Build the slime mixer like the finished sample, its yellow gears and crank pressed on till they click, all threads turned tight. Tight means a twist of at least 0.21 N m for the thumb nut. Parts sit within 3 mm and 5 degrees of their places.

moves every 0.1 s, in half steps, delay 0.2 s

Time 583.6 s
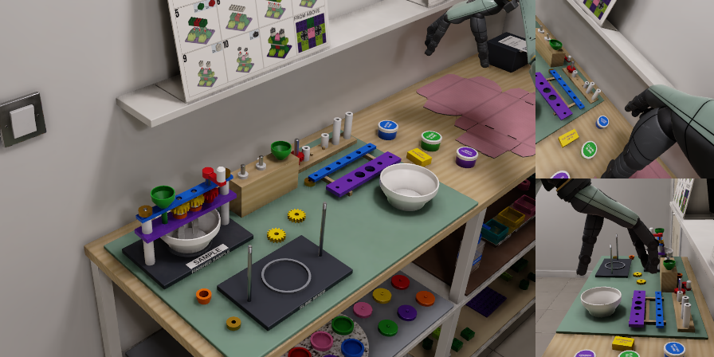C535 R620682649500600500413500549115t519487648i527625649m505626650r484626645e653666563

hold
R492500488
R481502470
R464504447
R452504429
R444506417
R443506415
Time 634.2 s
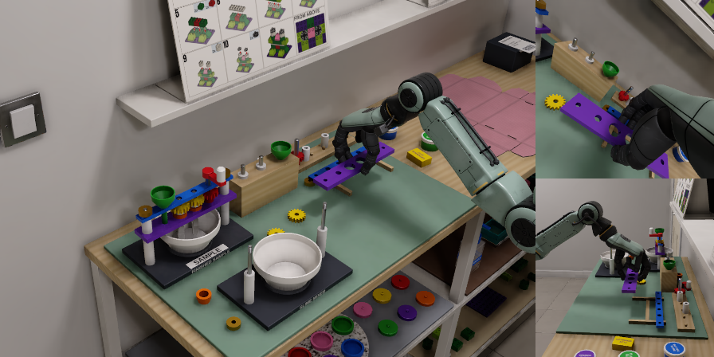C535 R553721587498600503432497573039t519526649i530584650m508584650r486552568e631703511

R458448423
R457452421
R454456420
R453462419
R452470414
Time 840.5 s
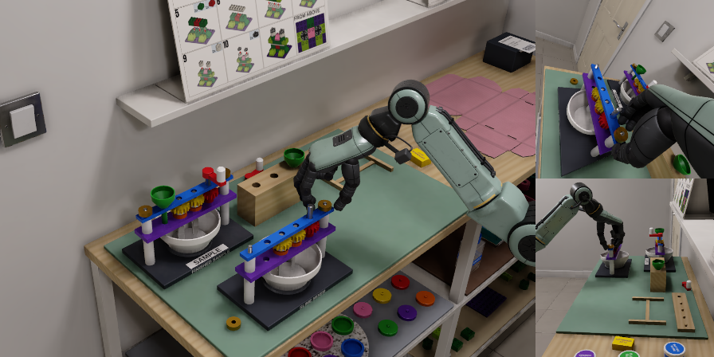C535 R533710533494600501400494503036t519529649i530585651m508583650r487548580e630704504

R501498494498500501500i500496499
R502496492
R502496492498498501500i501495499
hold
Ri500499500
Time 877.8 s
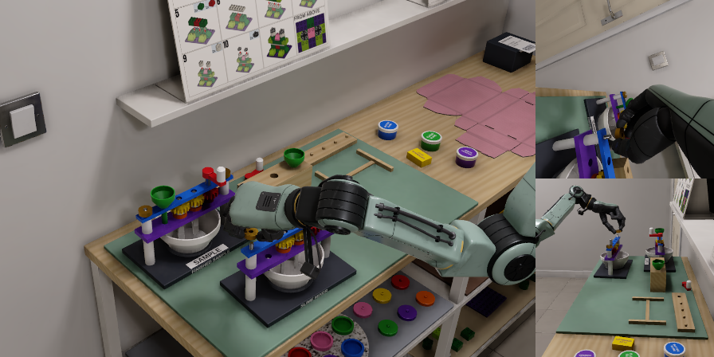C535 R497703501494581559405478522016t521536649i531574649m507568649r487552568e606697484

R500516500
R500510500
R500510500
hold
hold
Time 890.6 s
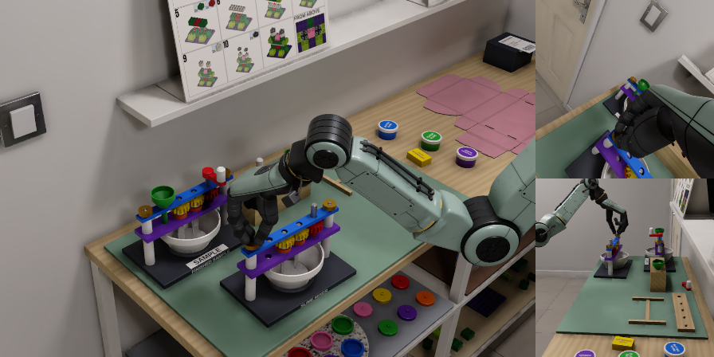C535 R498705500500600500423500564004t520544649i531567649m508568650r487548580e596692490

R500498500502546499500i500507502
R501494502502504499500
R500494504500460500500
R502496503499428498500i500498500
R504498502500416500500i500496499
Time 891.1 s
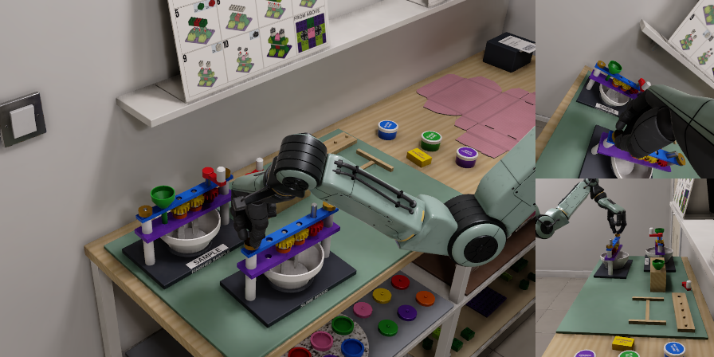C535 R497705500500600501450500587008t520544649i531573651m508569650r487548580e592690487

R501500502499414503500i500496499
R501500502498416501500i500497499
R501498502498418501500
R499498503498418501500
R499498503498420501500
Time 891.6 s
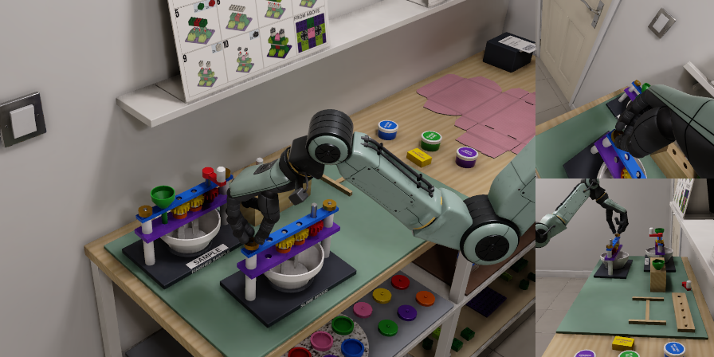C535 R498704501501600501404500527006t520544649i531569650m508569650r487548580e600694496

R499498503498418501500
R499500503498416501500
R499500503497416499500
R497498502497414499500
R497500502498426501500
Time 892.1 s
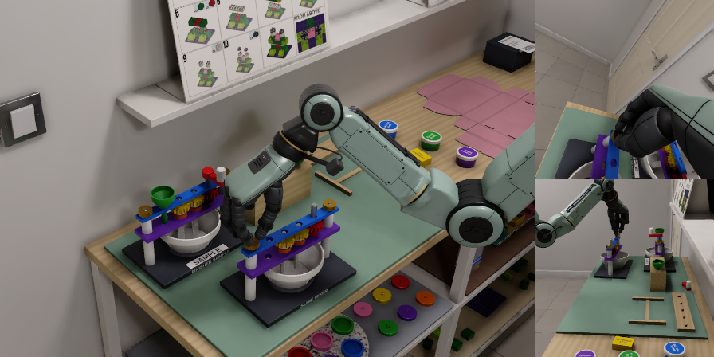C535 R498705501500600501413500451006t520544649i531569650m508569650r487548580e594690506

R498506501498460501500
R502510499499502498500
R502508499501546497500
R502508499501576497500
R502508499500586500500i500502501m500499500
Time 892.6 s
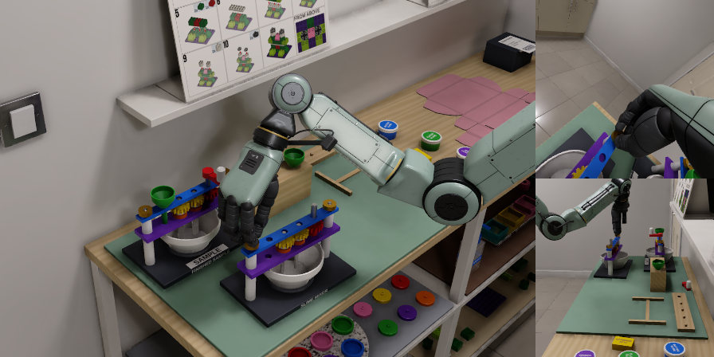C535 R498705501500600500434500425005t520544649i531568650m508569650r487548580e590687508

R502508499500584500500
R502508499500584500500
R502508499502584499500i501503501
R502508499502582499500
R499510498502582499500
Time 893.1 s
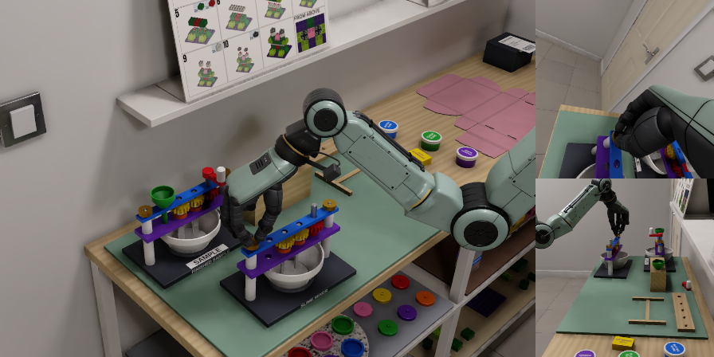C535 R498705501499600500400499493005t520544649i530567650m508569650r487548580e600694499

R500510500501582497500
R500508500501582497500i500504501
R499510498502584499500
R499510498502588499500i500504501
R500508500501578497500
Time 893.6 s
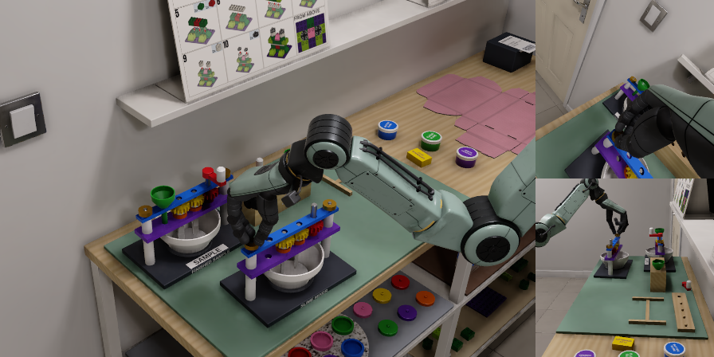C535 R498705501500600500423500563005t520544649i531567650m508568650r487548580e596692490

R500508500501544497500i501504501
hold
R501508502500504500500
R501508502500502500500i501505502
Rm500501500
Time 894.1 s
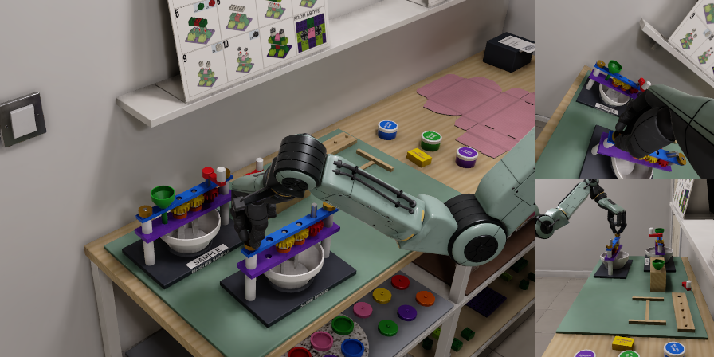C535 R498705500500600500457500590005t520544649i531568649m508568650r487548580e590688486

R501506502
R501500502
R501496502499490498500
R499496503500458500500
R502496503500428500500i500498499
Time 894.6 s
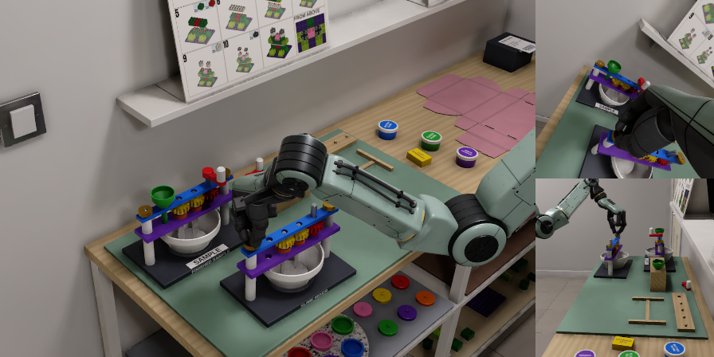C535 R498705500500600500454500589007t520544649i531572651m508569650r487548580e590688486

R504496502500416500500i499497499
R502498503498416501500i499497499
R499500503498416501500
R498500501498418501500
R499498503498420501500
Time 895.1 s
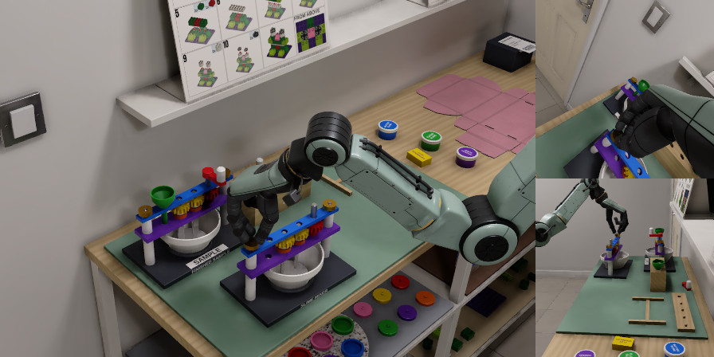C535 R498705501501600501406501534006t520544649i531569650m508569650r487548580e599694495

R501498502498418501500
R499498503498418501500
R498500504498418501500
R499500503497416499500
R498498501497414499500
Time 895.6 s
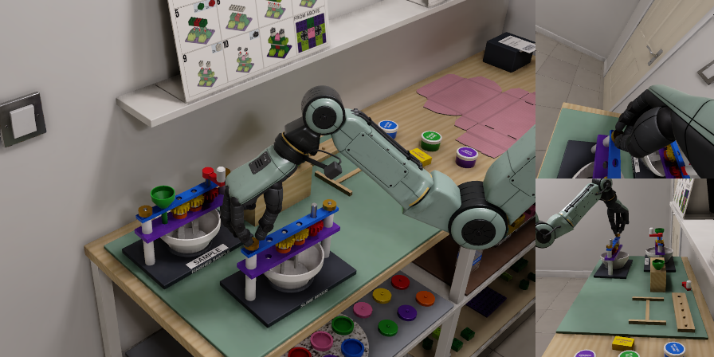C535 R498705501500600501409501459006t520544649i530569650m508569650r487548580e596691504

R497500502497426499500
R498508501497460499500
R500512500498502501500
R503512501500548500500
R503512501501578497500
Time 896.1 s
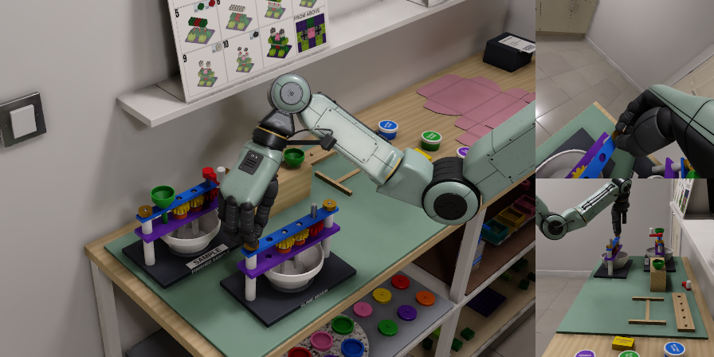C535 R498705501499600500438499422005t520544649i530568650m508569650r487548580e588686510

R502512499501586497500
R500512500502584499500
R500512500502582499500i501502501
R500512500502582499500
R500512500502582499500i501503501
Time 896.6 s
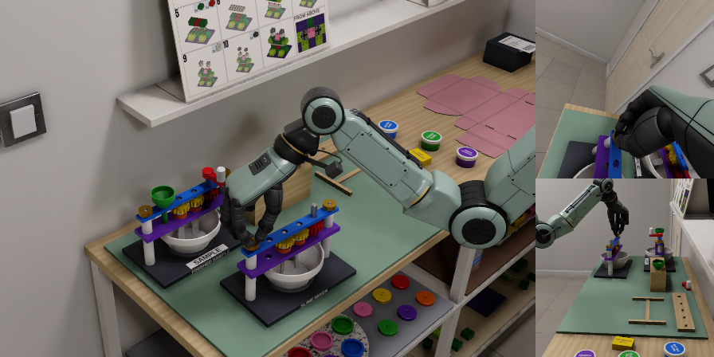C535 R498705501499600499401499485005t520544649i530567649m508569649r487548580e599694501

R500512500502582499500m500500501
R500512500501582497500i500504502
R500512500501584497500
R500512500501586497500i500505502
R500512500501586497500i501505501
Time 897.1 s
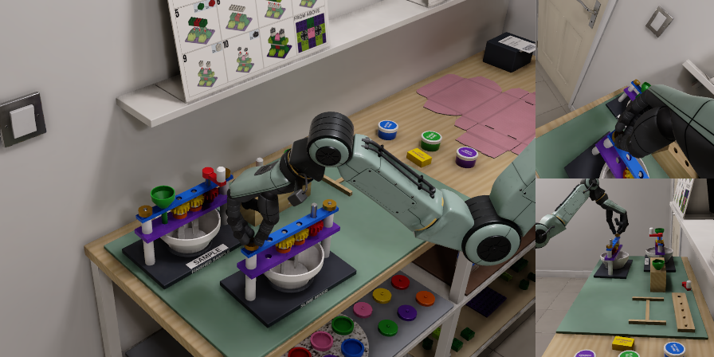C535 R498705500499600499418499557004t520544649i530567650m508568650r487548580e598693492

R498510501501578497500i501505501
R500502500501546497500
R501496502501504497500
R502496503502460499500i501505501
R502496503500428500500i500499500
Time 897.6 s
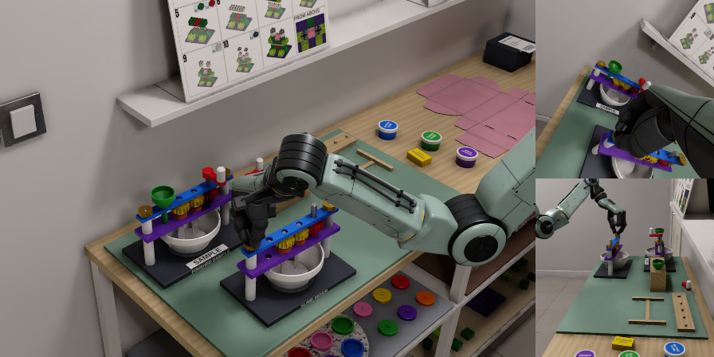C535 R498705500500600500454500589007t520544649i531571651m508569650r487548580e590688486

R504498502498416501500i499497499
R501498502499416503500m500500499
R501500502499416503500
R501500502498418501500i500499500
R499498503498420501500
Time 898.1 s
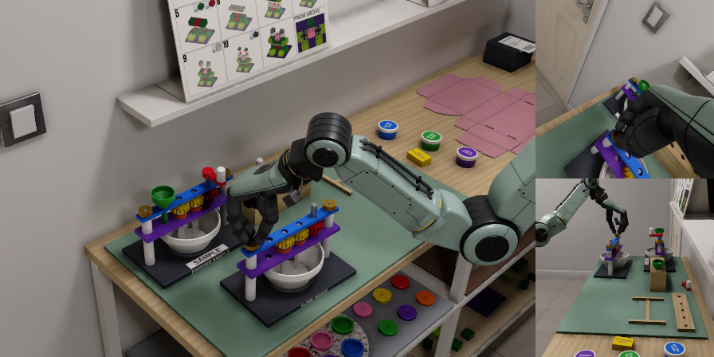C535 R498705501500600501406500534006t520544649i531569650m508569650r487548580e600694495

R499498503498420501500
R499498503498418501500
R499498503498416501500
R498498504497416499500
R497500502497414499500
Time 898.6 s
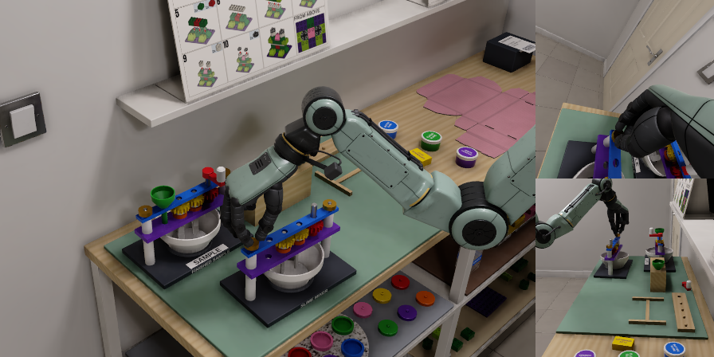C535 R498705501500600501409500458006t520544649i531569650m508569649r487548580e596692504

R498502501498428501500
R501508502500462500500
R502512499499502498500
R502514499499546498500
R503512501501576497500
